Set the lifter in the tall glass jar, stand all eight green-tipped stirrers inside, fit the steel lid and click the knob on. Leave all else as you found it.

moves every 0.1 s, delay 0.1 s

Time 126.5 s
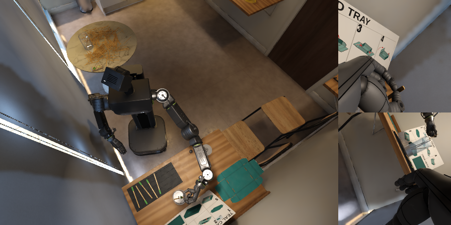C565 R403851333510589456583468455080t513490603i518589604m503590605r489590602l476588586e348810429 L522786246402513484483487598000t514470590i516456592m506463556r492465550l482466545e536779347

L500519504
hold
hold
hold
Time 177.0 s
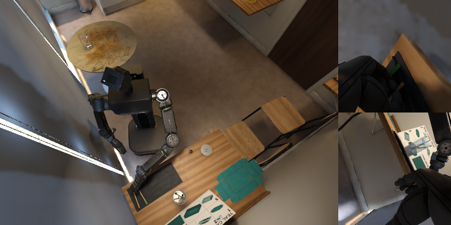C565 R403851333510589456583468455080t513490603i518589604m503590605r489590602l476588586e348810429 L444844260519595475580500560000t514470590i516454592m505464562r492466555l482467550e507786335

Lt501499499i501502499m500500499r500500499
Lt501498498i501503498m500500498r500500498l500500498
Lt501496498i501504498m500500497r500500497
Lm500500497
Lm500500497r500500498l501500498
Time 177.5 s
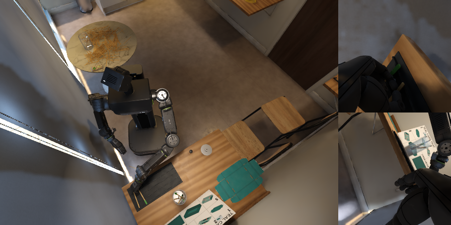C565 R403851333510589456583468455080t513490603i518589604m503590605r489590602l476588586e348810429 L444844260519595475580500560000t515470590i516455592m505464560r492466554l482467548e507786335

Lm500500497r500500498
Ll500500498
hold
Lm500499499r500499499l500499499
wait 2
L501484501502498503500
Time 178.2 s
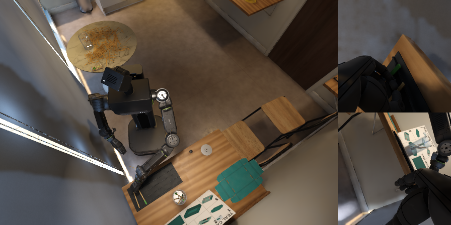C565 R403851333510589456583468455080t513490603i518589604m503590605r489590602l476588586e348810429 L444844260519595475580500560000t515470590i516455592m505463556r492466550l482466545e507786335

L503468500503496508500e512486497
L508453499505493513500
L514447498507491517500t500498499i500503498
L519445496508490520500m500500501
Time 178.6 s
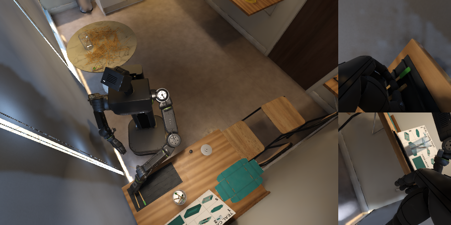C565 R403851333510589456583468455080t513490603i518589604m503590605r489590602l476588586e348810429 L444837260513597478578504563000t515469590i516455592m505463556r492465550l482466545e510783334

L523444495508490521500
L525445494508489522500t501497499
L526445495508489522500
L527446495508489522500t501496498i501504498
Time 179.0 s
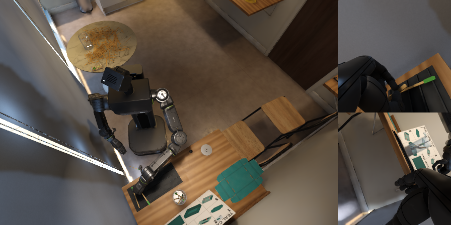C565 R403851333510589456583468455080t513490603i518589604m503590605r489590602l476588586e348810429 L450819258494599487568514572000t514470590i516455592m505463556r492465550l482466545e519778336

L527446495508490522500
L528447495508490522500m500500499e520487506
L528447495509490522500i500503499
L528447495509489522500t501497499
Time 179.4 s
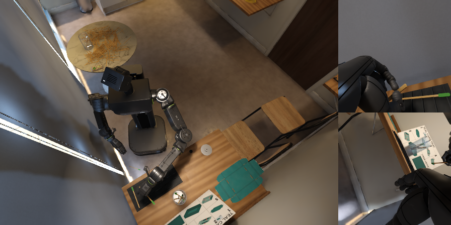C565 R403851333510589456583468455080t513490603i518589604m503590605r489590602l476588586e348810429 L458803257471596494555522581000t515470590i517456592m505463556r492465550l482466545e526775338

L528448495508489521500m500500501
L529448495508489521500
L530449494508490521500t500497499
L532450494508490522500
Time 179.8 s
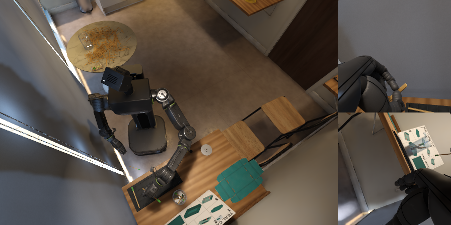C565 R403851333510589456583468455080t513490603i518589604m503590605r489590602l476588586e348810429 L466786255450587498539525589000t515470591i516456592m505463556r492465550l482466545e531772340

L533452494508490522500
L535454494508489522500
L538456493508489522500
L541460493508489522500
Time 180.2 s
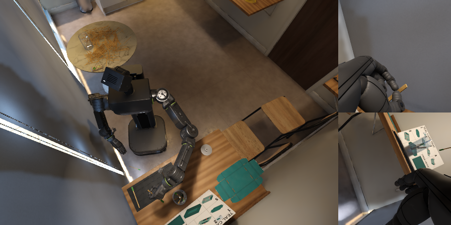C565 R403851333510589456583468455080t513490603i518589604m503590605r489590602l476588586e348810429 L475770253431573498523524594000t515470591i516456592m505463557r492465550l482466545e534769342

L544464492508489521500
L549471491508489521500e508492504
L552479490508489521500e507494504
L555491490508489522500
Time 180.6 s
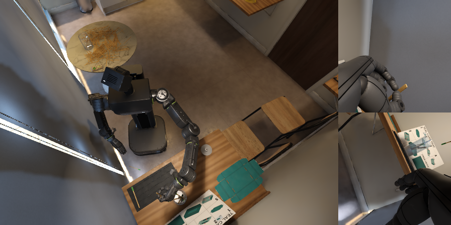C565 R403851333510589456583468455080t513490603i518589604m503590605r489590602l476588586e348810429 L491757249415553494504517598000t515470591i516456592m505463557r492465550l482466545e537766344

L556501489508489522500
L556510490508489521500
L553514490508490520500
L546517492507492517500
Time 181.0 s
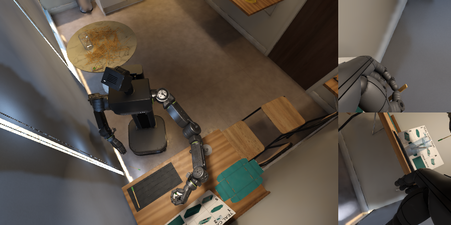C565 R403851333510589456583468455080t513490603i518589604m503590605r489590602l476588586e348810429 L506756246407534489491509599000t515470591i516456592m505463557r492465550l482466545e538767345

L538518493505494513500
L524513496t501496498i500503498
L512508498t501497498
L504503500
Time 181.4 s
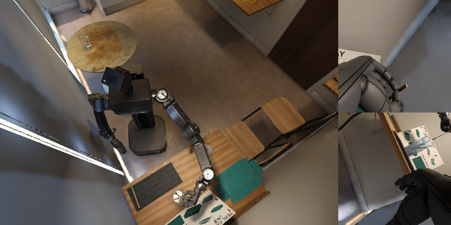C565 R403851333510589456583468455080t513490603i518589604m503590605r489590602l476588586e348810429 L519761243403520483483500599000t515470591i516456592m505463557r492465550l482466545e536768343

L500500501500499500500
hold
hold
hold
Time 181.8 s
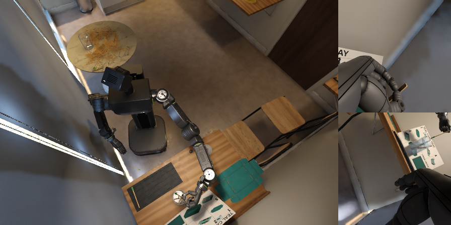C565 R403851333510589456583468455080t513490603i518589604m503590605r489590602l476588586e348810429 L520761243403519482482500598000t515470590i516456592m505463557r492465550l482466545e536768343

L498506501499500504500
L497513500498500507500
L497518500498500507500
L498521500
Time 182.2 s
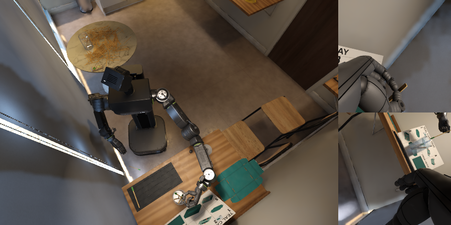C565 R403851333510589456583468455080t513490603i518589604m503590605r489590602l476588586e348810429 L520763242403516482482500598000t515470590i516456592m505463557r492465550l482466545e536770343

L499528502
L500537504
L503545508
L506549512
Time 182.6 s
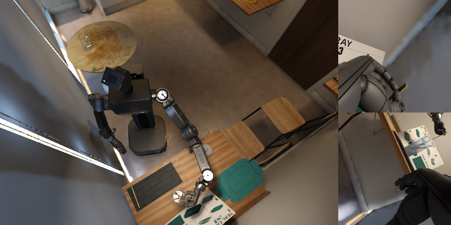C565 R403851333510589456583468455080t513490603i518589604m503590605r489590602l476588586e348810429 L520771242402512482482501598000t515470590i516456592m505463557r492465550l482466545e534774344

L507548514
L507543514
L504536511
L502529507
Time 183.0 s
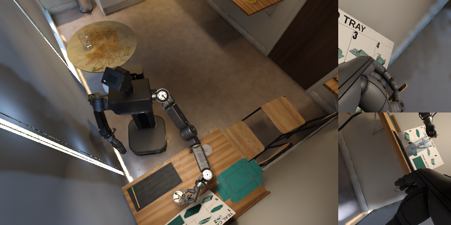C565 R403851333510589456583468455080t513490603i518589604m503590605r489590602l476588586e348810429 L522786246402512482482501598000t515470590i516456592m505463557r492465550l482466545e534782346

L500518504
L499510502500500500500
L499503502
hold
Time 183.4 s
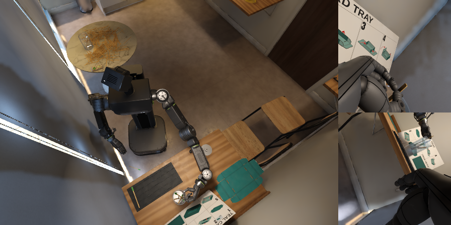C565 R403851333510589456583468455080t513490603i518589604m503590605r489590602l476588586e348810429 L523794247402512482482501598000t515470590i516456592m505463557r492465550l482466545e533784346

hold
hold
Lt500498499i500502498
Lt500499500i500501500
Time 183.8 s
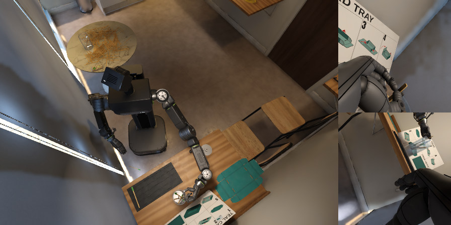C565 R403851333510589456583468455080t513490603i518589604m503590605r489590602l476588586e348810429 L522794247402512482482500598000t515470590i516456592m505463557r492465550l482466545e533785347

Lt500501500i500499500
Lt500502500
Lt500503500i500497500
Lt500507500i499491500m500500502r500500502l500500501
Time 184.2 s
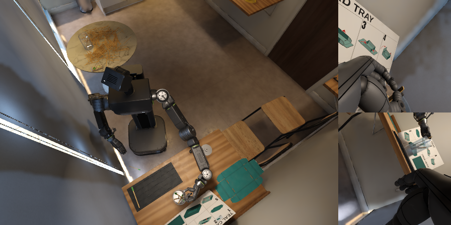C565 R403851333510589456583468455080t513490603i518589604m503590605r489590602l476588586e348810429 L522794247402512482482500598000t515471591i516455592m505463557r492465550l482466545e533785347

Lt499511500i498487499m500501503r500500503l500501503
Lt499508500m500501503l500501503
Lt499503500m500500503l500501502
Li500498500m500500503r500500502l500500501
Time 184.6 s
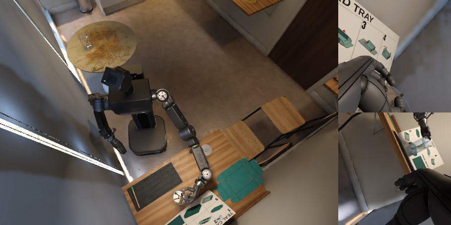C565 R403851333510589456583468455080t513490603i518589604m503590605r489590602l476588586e348810429 L522794247402512482482501598014t514480591i514443591m505464559r492466553l482467548e533785347

Ll500500501
hold
L500498501r500501501
L500496501l500500501
L500494501
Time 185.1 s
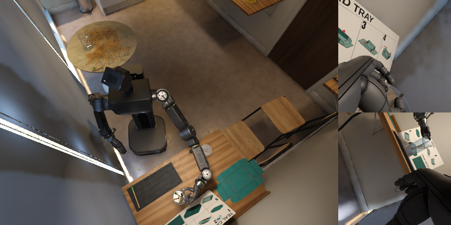C565 R403851333510589456583468455080t513490603i518589604m503590605r489590602l476588586e348810429 L522794247402512482482500598015t514480591i514441591m505464562r492466555l482467549e533784347

hold
hold
hold
hold
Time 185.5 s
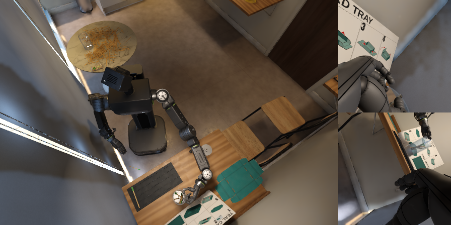C565 R403851333510589456583468455080t513490603i518589604m503590605r489590602l476588586e348810429 L523793247402512482482501598015t514480591i514441591m505464562r492467555l482467550e533784347

L499497502t501497500i500502500e503498501
L499493502t500498499e506496502
L499477502498502496500t500496499i500503499m500500498r500500498l501500498e508490501
L497461503496505492500t500501500i500501500m500499500r499500500l501500500e509483499
L491449503493507487500t500498499i500503499m500500499r500499499l500500499e510477497
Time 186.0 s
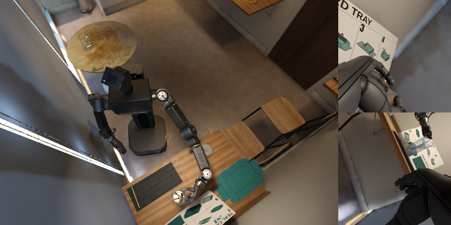C565 R403851333510589456583468455080t513490603i518589604m503590605r489590602l476588586e348810429 L523791247402513482482501598012t514478590i514443591m505464562r492467555l482467550e535783347

L481445503491509483500t500500501i500500501m500500501r500500501l500500501
L469450504490510481500t500499500i500502500
L457459505490511480500i500499501
L448469505490512480500
